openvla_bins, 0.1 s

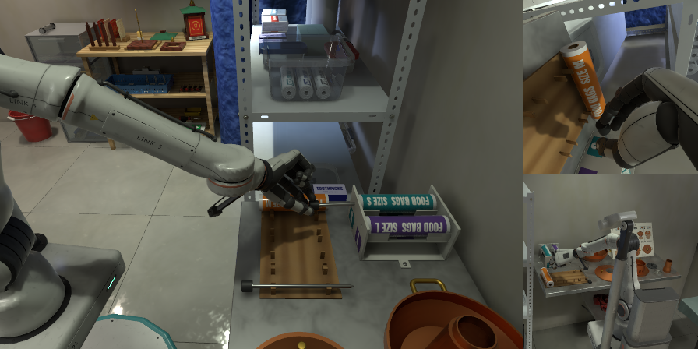R 112 72 847, 71 57 41, 2 -59 81, 22, tips 22 45 177, 33 88 178, 9 88 178, -14 57 94, -30 56 85. Base. Camera 653, -1 -81 -59

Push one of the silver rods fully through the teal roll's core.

141 128 128 128 128 128 41 128 128 128 128 128 128 128 128 128 128 128 128 128 128 128 128 128 128
